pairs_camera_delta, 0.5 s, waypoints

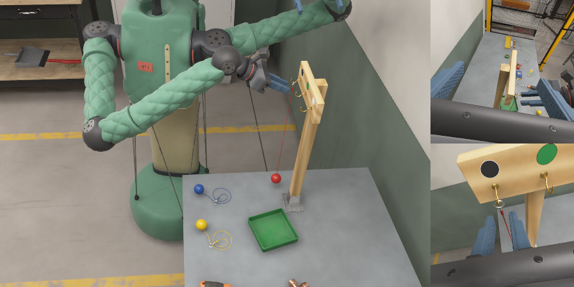R 215 -179 1297, 87 31 38, 6 70 -71, 22. L 309 -402 1223, 13 91 -39, -99 12 -4, 110. Camera 1279, 2 -72 -70

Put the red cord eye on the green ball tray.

R: position x=+24 y=+10 z=+10 rotation rx=+0.1 ry=-0.1 rz=+0.1 grip=+1 | L: position x=+1 y=+0 z=+0 rotation rx=-0.1 ry=+0.0 rz=+0.0
